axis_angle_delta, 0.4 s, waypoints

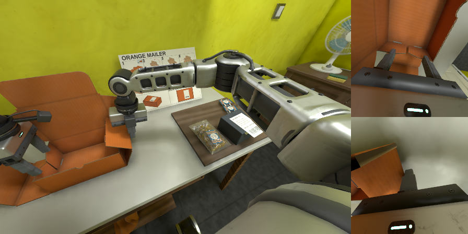R 462 -20 75, 1 11 -99, -4 -99 -11, 0. L 466 253 91, 0 0 -100, -100 4 0, 71. Base. Head -26 42. Camera 114 -37 438, 67 -32 -67, -43 -90 0

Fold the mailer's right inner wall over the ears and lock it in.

right position: -0.2 -5.3 1.6; rotation: 1.00 -0.05 0.00 18.1; gripper: 4.0
left position: -0.1 0.1 -1.2; rotation: 0.03 1.00 -0.06 0.8; gripper: 7.2
base: 0.0 0.0 0.0
